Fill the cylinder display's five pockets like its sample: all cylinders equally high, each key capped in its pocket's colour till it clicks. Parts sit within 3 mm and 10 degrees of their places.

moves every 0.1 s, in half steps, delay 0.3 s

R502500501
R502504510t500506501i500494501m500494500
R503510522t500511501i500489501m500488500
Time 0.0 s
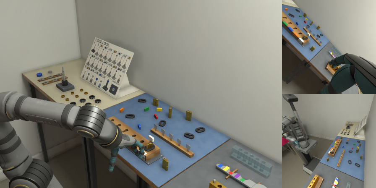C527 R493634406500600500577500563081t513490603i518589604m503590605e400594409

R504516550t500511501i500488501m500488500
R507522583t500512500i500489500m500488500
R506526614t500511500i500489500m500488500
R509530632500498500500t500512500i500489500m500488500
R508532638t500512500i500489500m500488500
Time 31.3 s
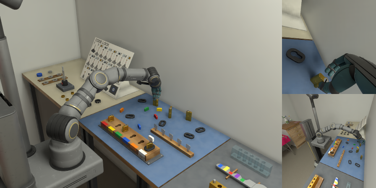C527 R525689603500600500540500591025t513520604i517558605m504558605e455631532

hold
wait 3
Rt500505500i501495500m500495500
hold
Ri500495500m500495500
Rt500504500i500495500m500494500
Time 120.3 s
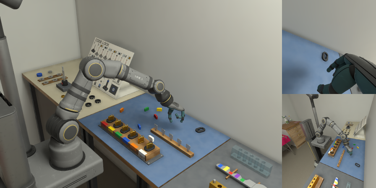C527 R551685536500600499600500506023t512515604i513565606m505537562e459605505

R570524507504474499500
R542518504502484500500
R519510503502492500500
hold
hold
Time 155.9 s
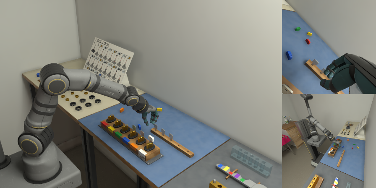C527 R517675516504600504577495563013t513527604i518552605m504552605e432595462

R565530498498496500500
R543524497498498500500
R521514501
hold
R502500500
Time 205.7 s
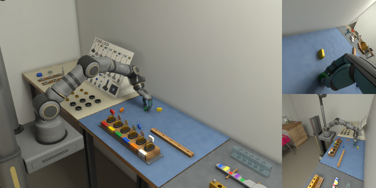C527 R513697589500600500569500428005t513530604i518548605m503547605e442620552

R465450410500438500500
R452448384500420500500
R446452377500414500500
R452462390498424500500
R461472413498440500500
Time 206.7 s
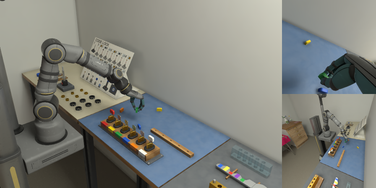C527 R498679555501600501600499503004t513530604i518548605m503546605e409591523

R480484447498462500500
R479484448500460500500
R474482437500452500500
R471480427502446500500
R476482436502452500500
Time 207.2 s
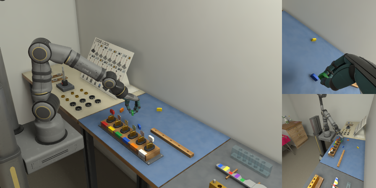C527 R493675542501600500595499530004t513530604i518548605m503546605e401590521

R482488455500464498500
R493496479
R498500492498492500500
hold
hold
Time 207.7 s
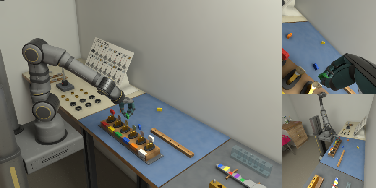C527 R487672529501600502579498562004t513530604i518548605m503546605e398590518

hold
hold
hold
hold
R502502501
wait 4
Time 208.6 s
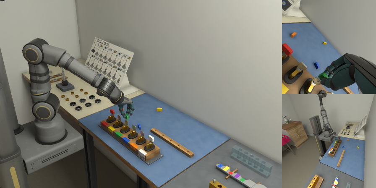C527 R487672528501600501577499564004t513530604i518548605m503546605e399590518

R500504502502494500500
R500508502502488500500
R500512502502484500500
R500512502502488500500
R500512502
R500512500500498500500
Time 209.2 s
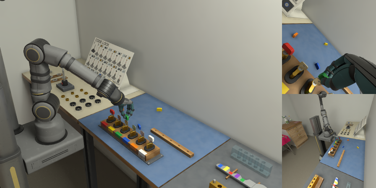C527 R487673528501600502574498568004t513530604i518548605m503546605e400590518

R502512500
R502512500
R502510501
R500510502
R500510502
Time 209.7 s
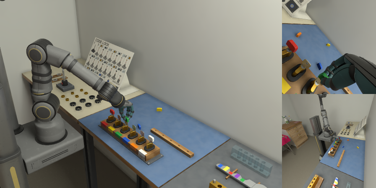C527 R487676528501600502571497571004t513530604i518548605m503546605e403591518

R500508500
hold
hold
hold
Rt502513495i499491496m500495497
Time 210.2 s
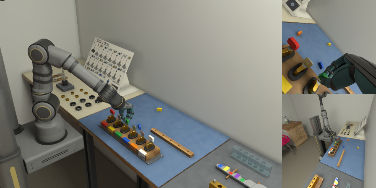C527 R487678528501600502571497571004t513530604i518548605m503546605e404591518

Rt503522490i499486493m501492496
R502504501t504527487i499482491m501490495
R502508501t504527486
R502510501m500490495
R500510500
R500510500
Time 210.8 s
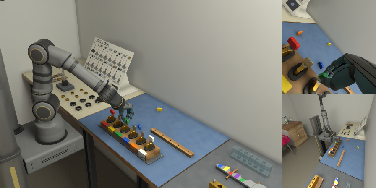C527 R487678528501600502571497571003t514531604i518547605m504546605e404591518

hold
hold
R502504500t501520491i501486494m500493496
R502500500t500507498i501495499m500498499
Rt500499500i500501500m500501500
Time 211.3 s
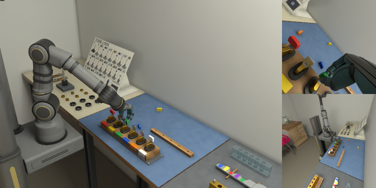C527 R487679528502600502571497571002t514531604i515547605m504545604e405591518

Rt500499500m500501500
Rt500499500i499502500m500502500
R500498502t500498500i499502500m500502500
R500488502t500495500i500505500m500507500
R500476502t499495500i501505500
R502466500t499497500i502503500
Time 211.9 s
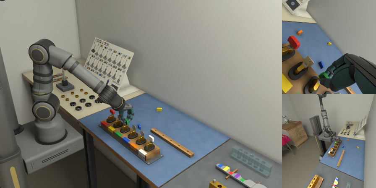C527 R487679528501600502571497571007t514529604i515550605m503547605e405591518

R500464502500498500500
R499470513500488500500
R497480528500474500500i501500500
R491494556498448500500
R488506583498424500500
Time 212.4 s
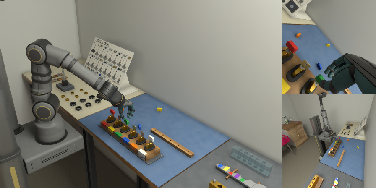C527 R487674528502600502570497571017t513524604i517554605m503554605e402591518

R484520607498402500500
R482530618500392500500m500501500
R479540623500386500500
R478544623500386500500
R478546623500386500500e597546541
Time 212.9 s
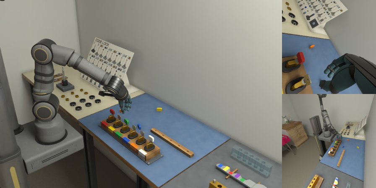C527 R484673542501600501533499595017t513524604i518554605m503554605e409591519

R479548621500388500500
R482546608500400498500
R484544593500414498500
R488538567500438498500
R492532543500460500500
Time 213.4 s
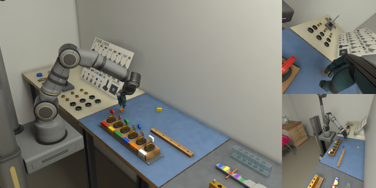C527 R479682570499600501445499583018t513524604i518554605m503555605e431600528

R497520521
R500508506502494500500
R500500500
hold
hold
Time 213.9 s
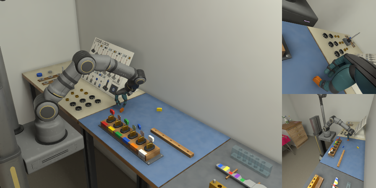C527 R477691585500600500413500549018t513524604i518554605m503555605e441611538

hold
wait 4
R500508498498500500500
R501518498
R501528498
R501530498
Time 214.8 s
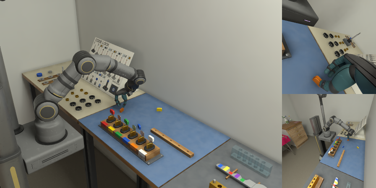C527 R477691585500600501413500549018t513524604i518554605m503555605e441610538

R500526498
R500518500
hold
R500502500
hold
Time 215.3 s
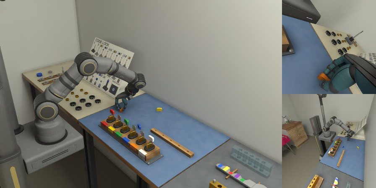C527 R477697585500600500413500549018t513524604i518554605m503555605e443612539

hold
Rt500504500i500495500m500496500
hold
Ri500495500
Rt499503500i500495500m500496500
Rt499503500i500495500m500496500
Rt500503500i500495500m500496500
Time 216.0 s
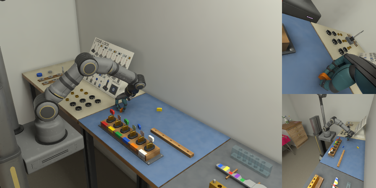C527 R477698585500600500413500549012t513526604i518551605m503552605e443613539

Rt500499500i500500499m500496500
Rt500503499i500497499m501500500
Rt501508498i500495498m500500499
Rt501513496i499492497m500499499
R500494500t501511496
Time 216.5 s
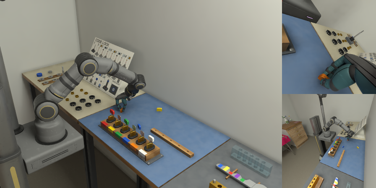C527 R477698585500600500413500549007t513528605i518546606m503548605e443613539

R500482500t501511497m500496499
R502466493500506500500
R509456477500516500500i500492497
R518450450500534500500
R531448418500556500500
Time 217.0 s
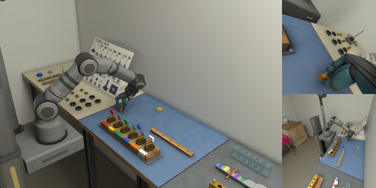C527 R477697585500600500413500549005t512530604i517546605m503548605e443612539

R540448389500578502500
R548452370500592502500
R552456361500598502500
R553456359500598500500
R553456359500598500500
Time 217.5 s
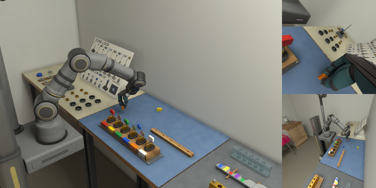C527 R483684569500600500439500579005t512529604i518546605m503548605e434602527

R553456359500600500500
R551460359500600500500
R551466359500600500500
R549474366500592500500
R544484382500582500500
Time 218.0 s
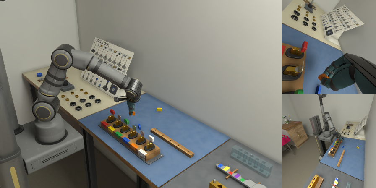C527 R493675539500600501506499600005t512529604i518546605m503548605e425596519

R535496409500564498500
R524504440500544498500
R514508466500526498500
hold
R503504497498504500500
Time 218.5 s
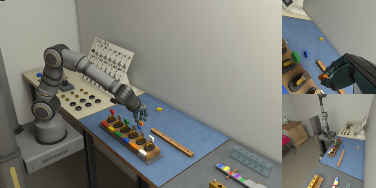C527 R504670510500600502569498572005t512529604i518546605m503548605e420595515

hold
R500500502
hold
hold
hold
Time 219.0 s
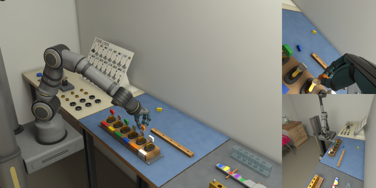C527 R505671506501600501577499564005t512529604i518546605m503548605e421595515

R501500504
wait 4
R500504502500502500500
R502508501
R502512501502504500500
R502514501502504500500
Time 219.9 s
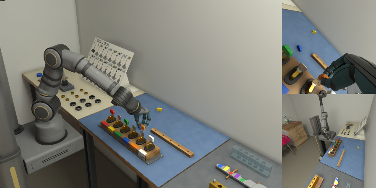C527 R505671506501600501577499564005t512529604i518546605m503548605e420595515

R500512502500504500500t502511497i499493498m501496498
R500512502
R502510501
R502512501
R500510500
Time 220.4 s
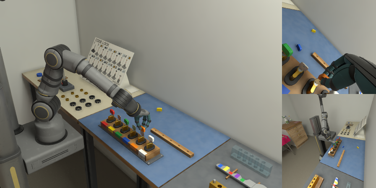C527 R506674506501600502579498562005t513530605i518546606m504548605e421595515

R500510500
R500510500
R500512502
hold
hold
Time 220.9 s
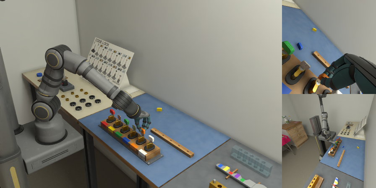C527 R506676506501600501579498562005t513530605i518546606m504548605e422595515

R502500500
hold
hold
hold
Rt502517493i499487495m500494497
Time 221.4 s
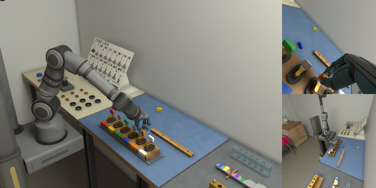C527 R506678506501600501579498562005t513530605i518546606m504548605e422595514

R500504500t503526487i499481491m500491495
R500508500t503527486i499481490m500490495
R500510502t503528486i499479490m500489495
R500510502
R500510502m501490495
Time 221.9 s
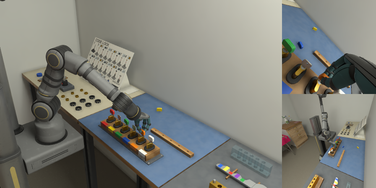C527 R506678506501600501579498562003t513531604i517546606m504547605e423596514

hold
hold
hold
R502504500t502516494i499488496m500495498
R502500500t500502500i500499500m500499500
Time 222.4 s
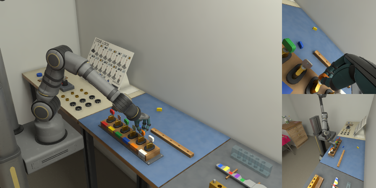C527 R506679507502600501579498561003t513531604i517546606m504546605e423596514

Rt500499500i500501500m500501500
R500502500t500499500i500501500m500501500
R500502500t500499499i500502499m500502499
R500498500t500498499i500503499m500503499
R500486500t500494499i500510499m500507500
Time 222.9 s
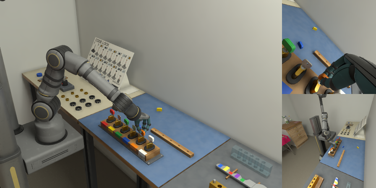C527 R506678506501600501579498562007t513528605i518547606m504548605e423596514

R500472500t500495500i500508500
R500464502t500498501i500505500m499503501
R503464503i500501500m499501501
R505474513500496500500i500499500
R509484529500492500500
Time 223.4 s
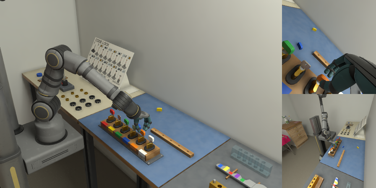C527 R506675506501600501579498562020t513523604i518556606m504555605e421595515

R517498560500482500500
R526508586500474500500
R531516608500466500500
R534522619500464500500
R536526625500462500500
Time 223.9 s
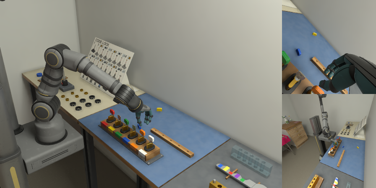C527 R508671513501600501574498567018t513524605i518555606m503555606e421595516

R538530627500462500500
R538532627500462500500
R538534625500462500500
R536534625500462500500
R536534625500462498500
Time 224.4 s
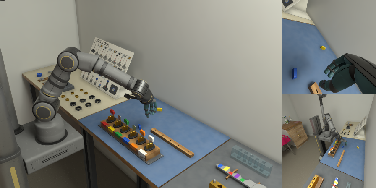C527 R517678544500600501549499587018t513524605i518555606m503555606e434601521

R536534625500462498500
R535534623500464498500
R532532611500468500500
R528528594502472500500
R521524567502480500500
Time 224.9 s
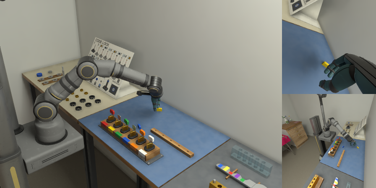C527 R524685570500600500523500597018t513524605i518555606m503555606e446613529

R515518542501486498500
R507510521
hold
hold
hold
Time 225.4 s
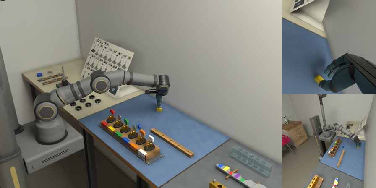C527 R529692587500600500504500600018t513524605i518555606m503555606e457635538

hold
hold
hold
R501498498
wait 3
R498508500
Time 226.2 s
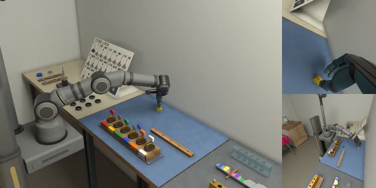C527 R530691587500600500505500600018t513524605i518555606m503555606e457635538

R499518502500502500500
R499526502
R500528500
R500524500
R500518500
hold
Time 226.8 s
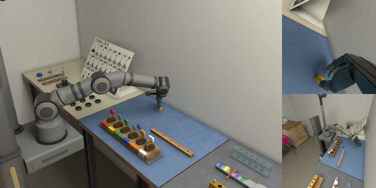C527 R529694587500600500505500600018t513524605i518555606m503555606e457635538

hold
hold
Rt500504500i500496500m500496500
Rt500506500i500494500m500494500
Rt500506500i500494500m500494500
Rt500506500i500494500m500494500
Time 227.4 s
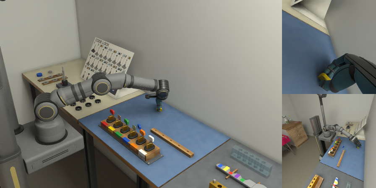C527 R529698588500600500505500600017t513525605i518554606m503554606e458636538

Rt499506500i500494500m500494500
Rt500502499i500498499m500498499
Rt500507497i500496498
Rt501511496i500494497m501498498
Rt501513495i500493497m501496498
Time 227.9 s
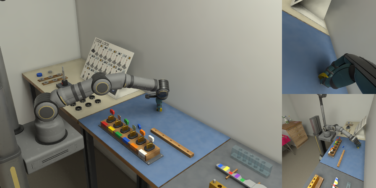C527 R529698588500600500505500600006t513529606i518548606m503547606e458636538

R500490500t501512496
R500478498i499492497m500495498
R491466490500504500500
R478464479500510500500
R457460459500520500500e450394484
